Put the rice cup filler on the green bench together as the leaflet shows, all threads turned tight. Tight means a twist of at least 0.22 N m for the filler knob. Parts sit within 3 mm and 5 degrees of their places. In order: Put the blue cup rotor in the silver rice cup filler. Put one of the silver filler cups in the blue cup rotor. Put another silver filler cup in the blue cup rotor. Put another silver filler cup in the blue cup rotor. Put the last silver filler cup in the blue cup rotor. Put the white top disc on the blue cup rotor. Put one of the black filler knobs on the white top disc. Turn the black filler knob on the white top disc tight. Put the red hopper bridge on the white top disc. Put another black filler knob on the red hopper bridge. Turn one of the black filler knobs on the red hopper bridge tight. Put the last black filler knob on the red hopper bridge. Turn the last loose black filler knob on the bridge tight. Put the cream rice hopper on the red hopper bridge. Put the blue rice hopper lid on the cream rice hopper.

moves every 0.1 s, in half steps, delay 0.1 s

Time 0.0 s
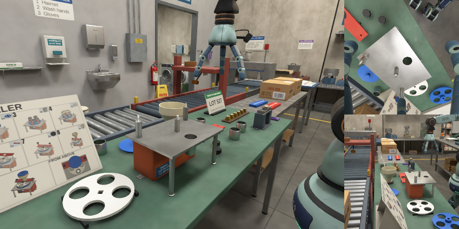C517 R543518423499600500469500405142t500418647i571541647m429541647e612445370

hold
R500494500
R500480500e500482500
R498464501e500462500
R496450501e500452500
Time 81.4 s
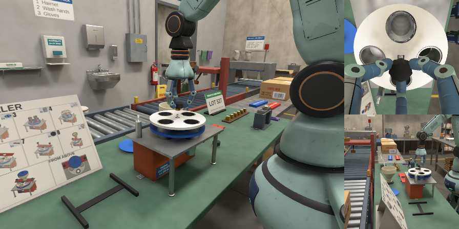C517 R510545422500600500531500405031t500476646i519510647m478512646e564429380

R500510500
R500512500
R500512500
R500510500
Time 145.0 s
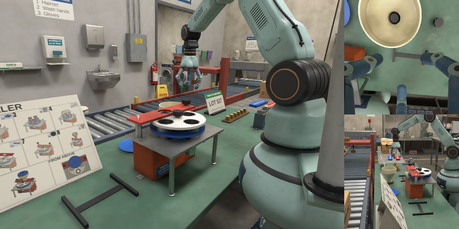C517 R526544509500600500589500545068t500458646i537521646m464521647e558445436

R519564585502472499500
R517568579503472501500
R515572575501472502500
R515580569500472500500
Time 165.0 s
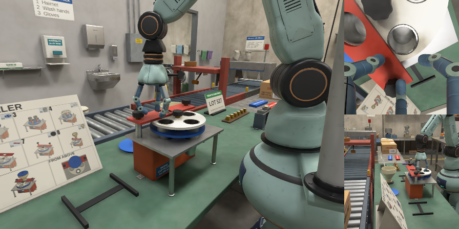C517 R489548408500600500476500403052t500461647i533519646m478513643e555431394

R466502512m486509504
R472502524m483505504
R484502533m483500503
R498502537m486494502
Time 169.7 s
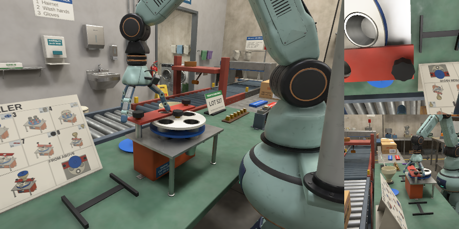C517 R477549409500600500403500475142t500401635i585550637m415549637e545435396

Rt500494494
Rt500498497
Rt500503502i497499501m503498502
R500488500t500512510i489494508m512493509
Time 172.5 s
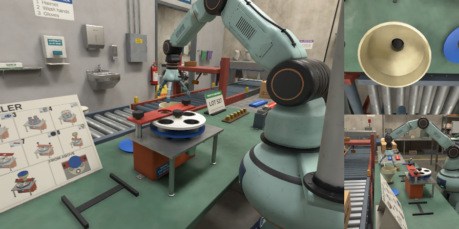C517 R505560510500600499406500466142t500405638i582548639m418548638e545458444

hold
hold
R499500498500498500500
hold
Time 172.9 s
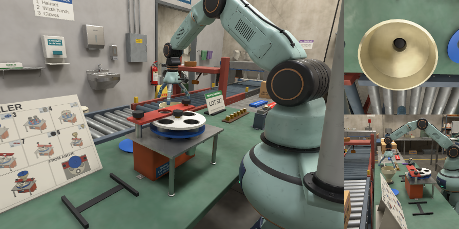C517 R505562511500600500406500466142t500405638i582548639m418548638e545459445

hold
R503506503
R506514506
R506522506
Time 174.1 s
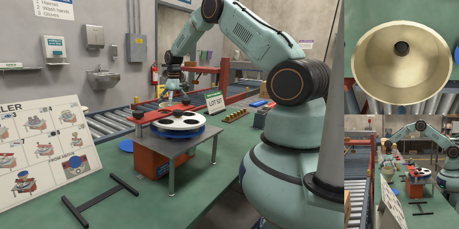C517 R506571512500600500406500466142t500405638i582548639m418548638e544463448

hold
hold
hold
R503500501
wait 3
Rt500512508i489493508m510494508
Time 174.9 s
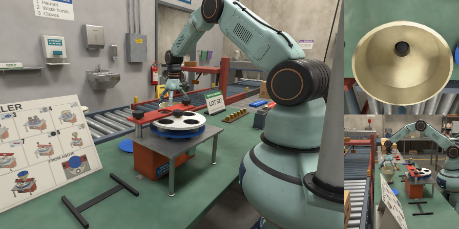C517 R507571512500600500406500466142t500405638i582548639m418548638e544463448

hold
Rt500512507i489493507m511493507
Rt500510503i488493503m513492504
Rt500508501i498499501m511493502
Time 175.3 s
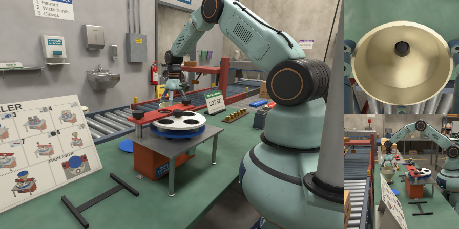C517 R506571512500600500406500466142t500417646i572541646m427542646e544463448

Rt500500499m501500500
Rt500501500i492496504m507496504
Rt500507502i480489506m515491506
Rt500512504i475486507m522487507
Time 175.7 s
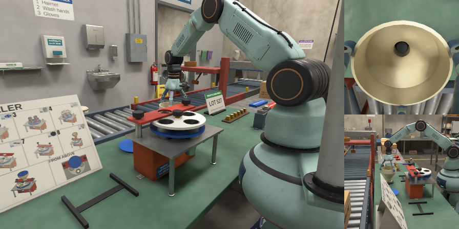C517 R506571512500600500406500466142t500418646i571541646m429541646e544463448

Rt500513504i478488506
Ri480489506
Rm521490506
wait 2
R500488500
R500472500
R499446498
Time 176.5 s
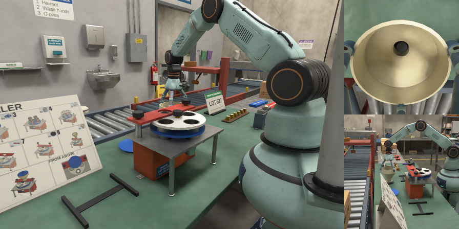C517 R506570512500600500406500466142t500418646i570539647m430539647e544463448

R495426493
R488414477
R478410461500502500500
R472412448t500514504i480489505m520490505
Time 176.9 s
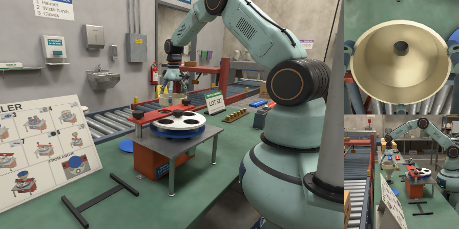C517 R505556510500600500406500466142t500418646i570539647m430539647e546456443

R471418442
R473424435
R476426430
R478430425
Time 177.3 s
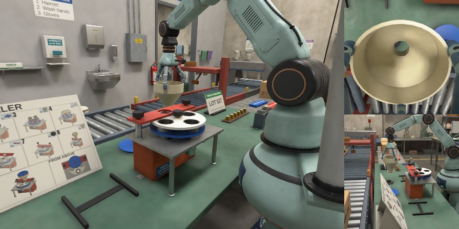C517 R499538498500600501406500466142t500418646i570539647m431539647e548446431

R479434421499502498500t500515504i481489505m519489505
R481442415
R484448412
R491454408498500501500
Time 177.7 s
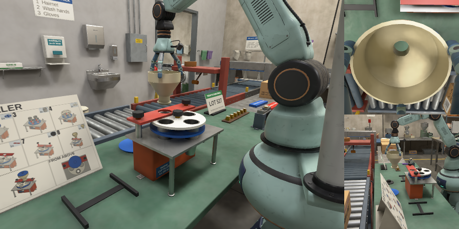C517 R494524480500600501406501467142t500418646i570539647m431539647e551438419

R496460404
R501468400
R505478399
R511488399
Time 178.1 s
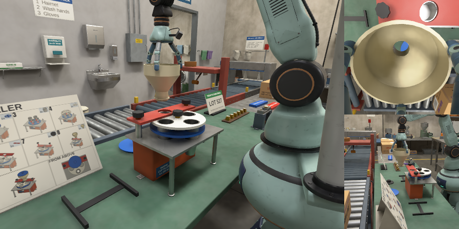C517 R493515459500600501405500467142t500418646i570539647m431539647e558431406

R516494401498502501500
R520504417m518489505
R519512434
R515516457
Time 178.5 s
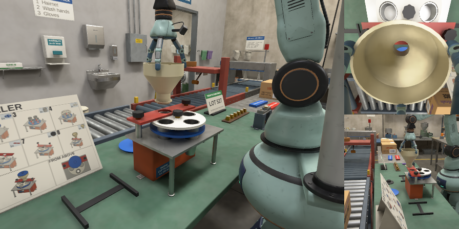C517 R496514439500600501405500468142t500418646i570539647m431539647e568427396

R509516478
R504512492
R501504497
hold
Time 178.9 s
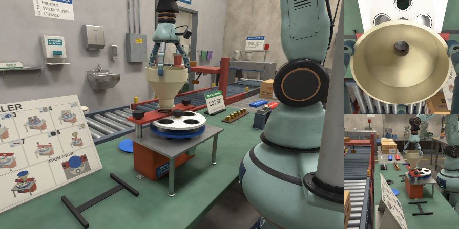C517 R498517432500600500405500468142t500418646i570539647m430539647e571426394

Rt500516504i482488505m517489505
hold
R496502499
R493506498
R493508498
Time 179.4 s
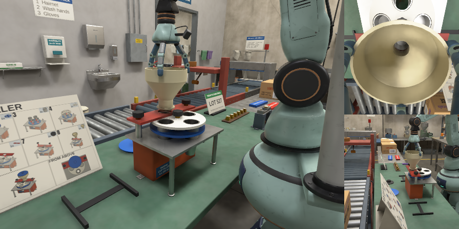C517 R498518432500600500405500468142t500419646i570539647m430539647e571426394

R497510499
R500510500
R500508500
R500508500
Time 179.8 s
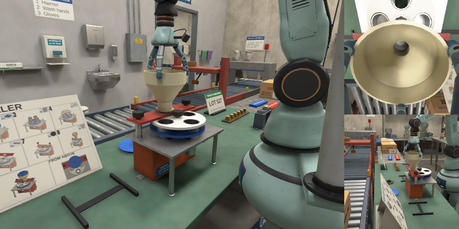C517 R497520432500600500405500468142t500419646i570539647m430539647e569427395

R500510500
R500508500
hold
hold
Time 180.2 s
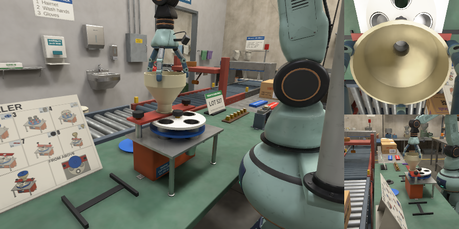C517 R497522432500600500405500468142t500418646i570539647m430539647e569427395

Rt500509503i491494503m509494503
R500498500t500501500i499499500m501499500
Rt500498500i502501500m498501500
Rt500496499i503502499m497502499
Rt500491496i507504496m493505496
Rt500488493i510507493m490507493
Rt500492495i507505495m493505495
Rt500497498
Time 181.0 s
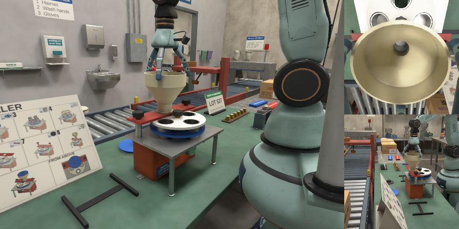C517 R497521432500600500405500468142t500409642i577543643m423544643e569427395

R500490500t500501500
R500478500
R502462499
R502454499
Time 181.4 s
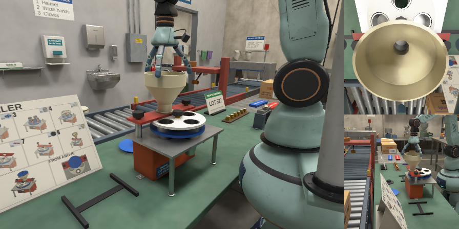C517 R497519432500600500405500468142t500406639i581546640m419546640e570427394

R500470500
hold
hold
R500500500
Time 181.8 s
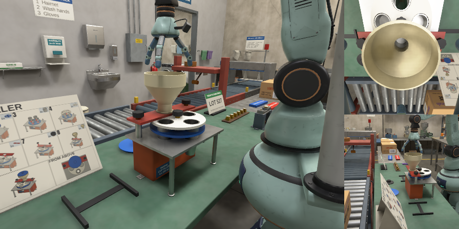C517 R497513432500600500405500468142t500407639i581546640m419546640e571426394

hold
R497494503t500512507i488494506m512493506
R490486508
R476482521500498500500t500511506m511494505
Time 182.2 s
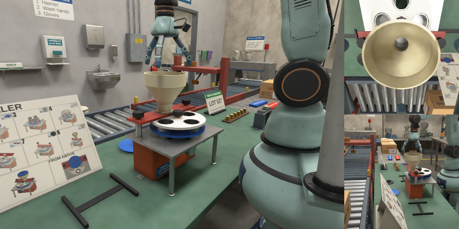C517 R497512432500600500405500468142t500412643i576544643m424543643e571426394

R459484540500496500500t500507502i493496502m507496502
R442492554500494500500t500505501i487493501m512493501
R431502564500490500500t500505500i488493501m512494501
R426516568502488499500t500506500i489494500m511494500
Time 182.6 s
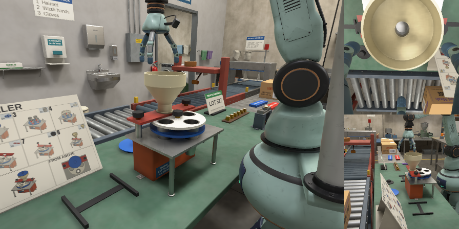C517 R487509442500600500407500464132t500422647i562536647m437536647e563429399

R429532565502490499500t500510500i490494500m510494500
R434552559501488502500t500509500i490494500m510494500
R444570551501488502500t500509500i490494500m510494500
R458582542501488502500t500508500i490494500m510494500
